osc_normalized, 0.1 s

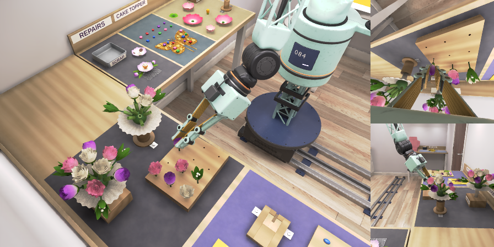R 955 -88 88, 63 -33 -70, 46 89 0, 18. Camera 1332 248 778, -49 -41 -77, -64 77 -1

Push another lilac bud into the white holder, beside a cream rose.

[0.000, -0.002, 0.024, 0.000, 0.000, 0.000, 0.84]
